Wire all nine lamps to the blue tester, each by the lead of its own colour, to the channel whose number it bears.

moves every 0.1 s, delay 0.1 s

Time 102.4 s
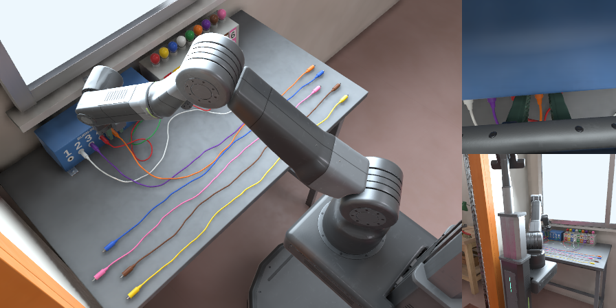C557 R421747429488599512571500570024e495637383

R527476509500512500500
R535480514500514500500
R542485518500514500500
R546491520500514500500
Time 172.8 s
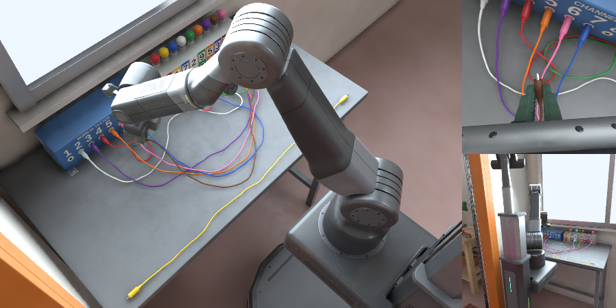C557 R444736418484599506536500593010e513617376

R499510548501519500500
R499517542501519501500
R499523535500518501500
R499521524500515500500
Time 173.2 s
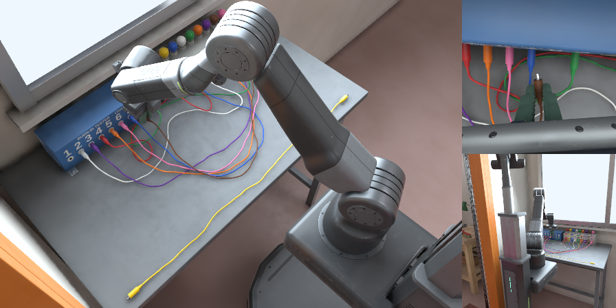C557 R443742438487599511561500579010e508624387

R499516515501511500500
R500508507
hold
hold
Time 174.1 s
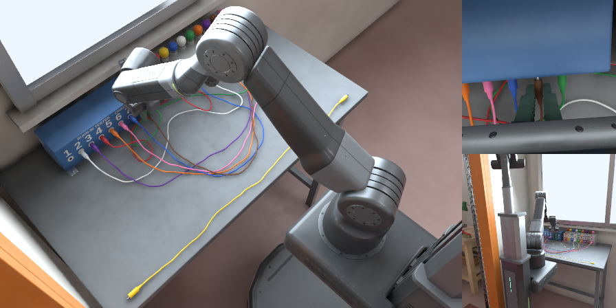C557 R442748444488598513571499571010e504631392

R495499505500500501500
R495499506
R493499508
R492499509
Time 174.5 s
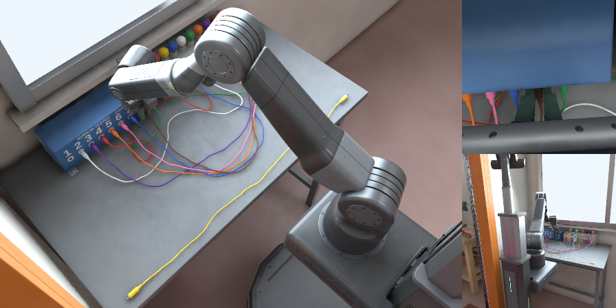C557 R440748446489599512571500570010e503633393

R492499509
hold
hold
R499499503
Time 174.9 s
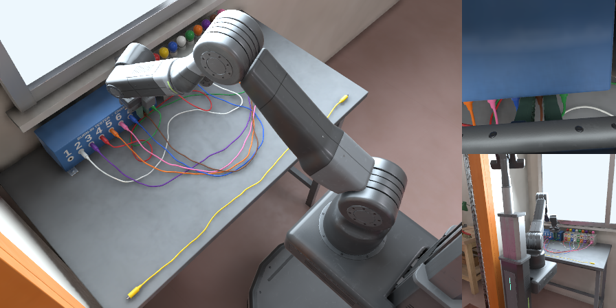C557 R439748447489599511571500570010e502634394

R502499500
R502499499
hold
hold
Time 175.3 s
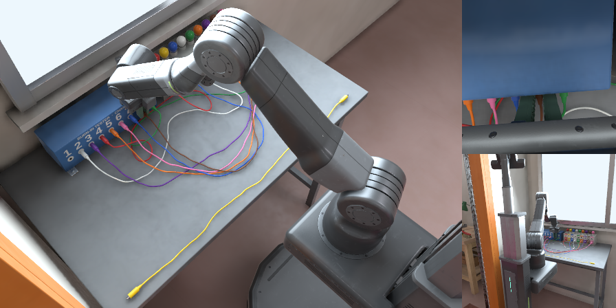C557 R439748447488599512571500571010e502633393

R502499500500500500514
hold
hold
hold
hold
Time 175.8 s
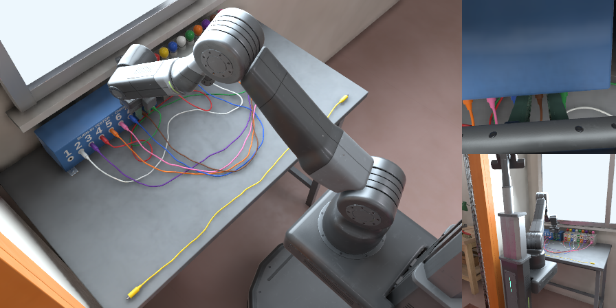C557 R439748447488599512571500571024e503633393

hold
R505494499500502500500
R512485498500506500500
R522479498500510500500
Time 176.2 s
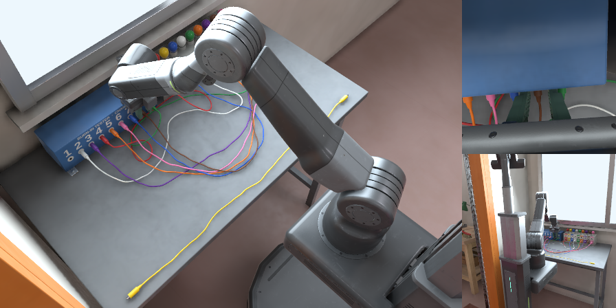C557 R441747446488599512573500569024e503632393

R531477500501513500500
R540480502500515500500
R547485504500515500500
R551490506500515500500
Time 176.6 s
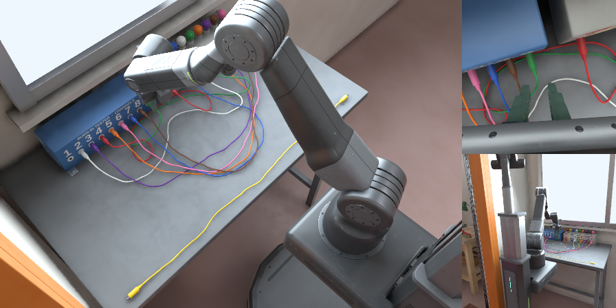C557 R455738446491598515585500553024e512622391

R554494506500515500500
R555497506500515500500
R556500507500515499500
R556501508500516499500
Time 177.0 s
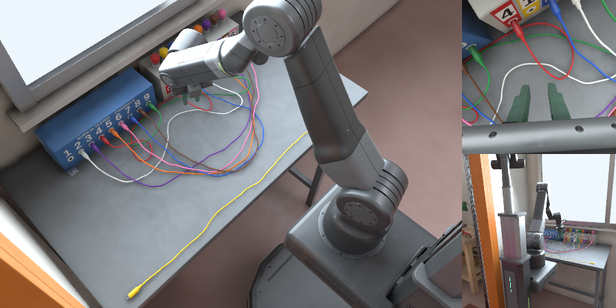C557 R478736449494598516594500533024e524614391

R555501508500516500500
R555500507500515500500
R555500508500515499500
R556501508500515499500
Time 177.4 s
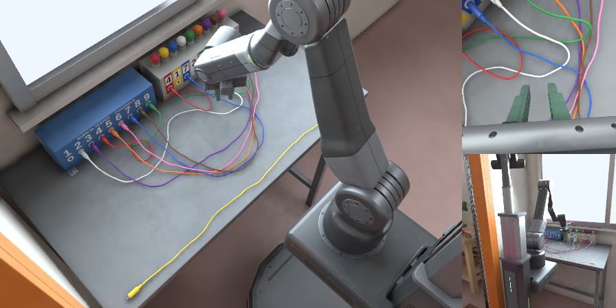C557 R504737453498599517600500508024e536608393

R555501508500515500500
R555500508500515500500
R555499508501516499500
R556500508501516499500
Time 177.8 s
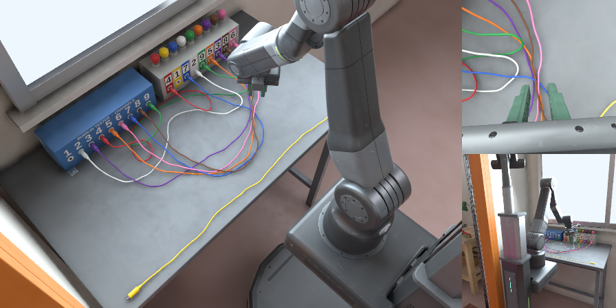C557 R525737456502599517599500488024e544606395

R555500508500515500500
R555500508500515500500
R555500508500515499500
R554501508500515499500
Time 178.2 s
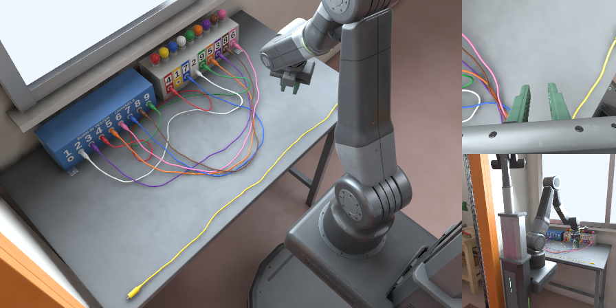C557 R548737459505599516594501466024e554604398

R554502508500515499500
R554504508500515499500
R552505508501516499500
R547507507501516499500
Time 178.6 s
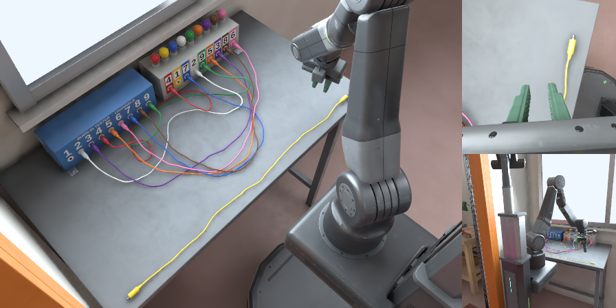C557 R572739463509599514584500446024e563605402

R541509506500515500500
R533509505500513500500
R525508504500511499500
R515505502500507499500
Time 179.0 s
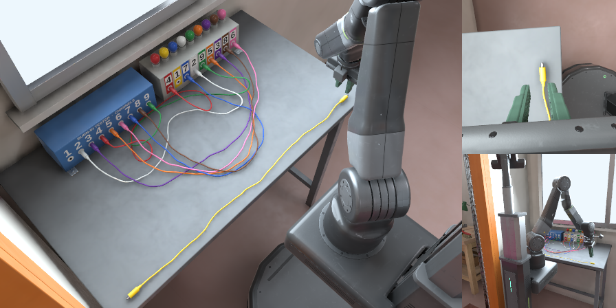C557 R589743466512599512569500428024e571608410

R506502500
hold
hold
hold
hold
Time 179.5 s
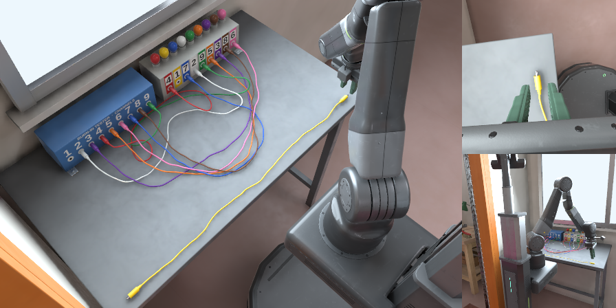C557 R591744466513599511568500426024e572608411

R499500499
R498500498
hold
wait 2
R499510499501498500500
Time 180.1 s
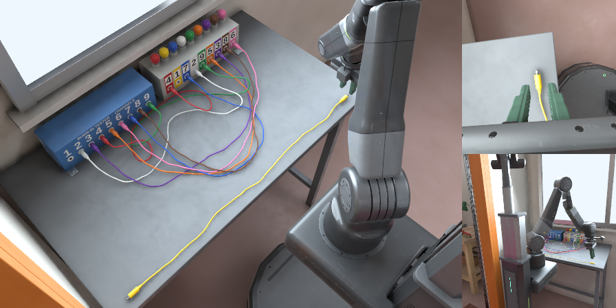C557 R590744466513599511568500426024e572608411

R499521499501496500500
R499525499500496500500
R499522500500497500500
R500517499
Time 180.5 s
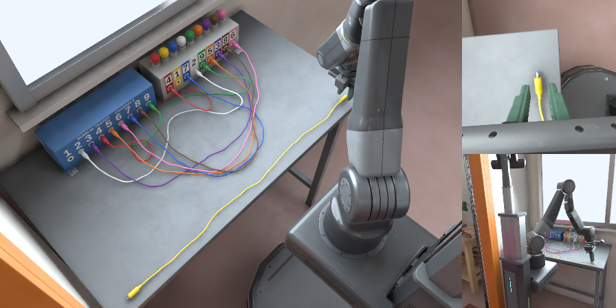C557 R590752466512598512571500430024e571612417

R500511498
hold
hold
hold
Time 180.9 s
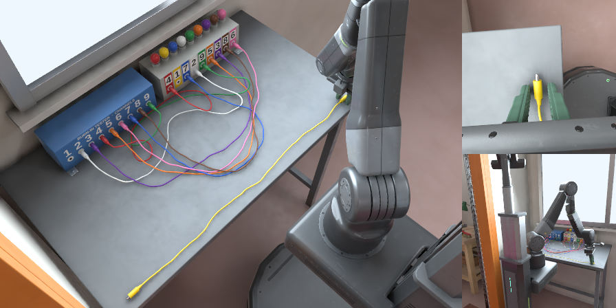C557 R590756466512598513572500430024e571615421

R500500500500500500476
hold
R500499499
hold
hold
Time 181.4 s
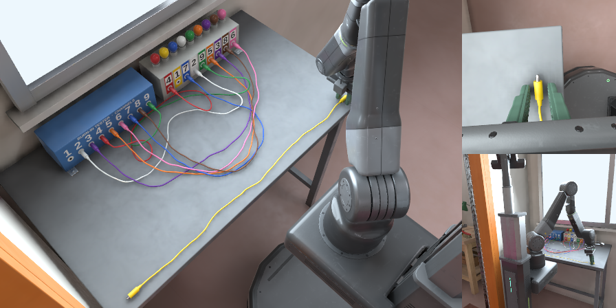C557 R590756466512598512572500430021e571615421

hold
R498493500500498500500
R495481501500493500500
R489468504500489500500
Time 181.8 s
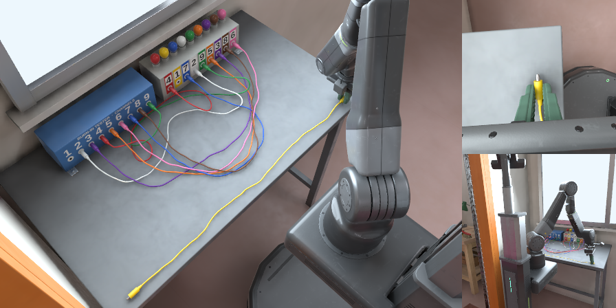C557 R590756466512598512572500431010e571615421

R482461509500486500500
R472465516500484500500
R462475522500483500500
R454486524500482500500
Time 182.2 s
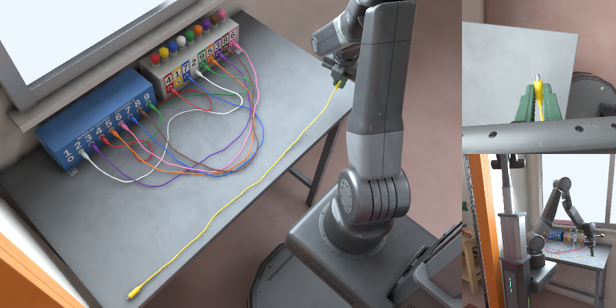C557 R582741470510598515584500446010e569608410

R450493523500482500500
R447496519500483501500
R446497513500483501500
R445498507500483500500
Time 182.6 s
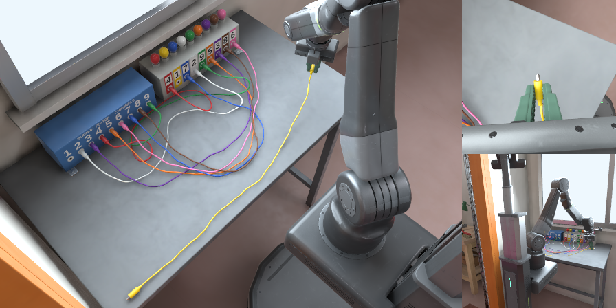C557 R562737480506598516595499470010e560609410

R444499502500483500500
R444499498500483501500
R445500494500483501500
R446500491500483501500
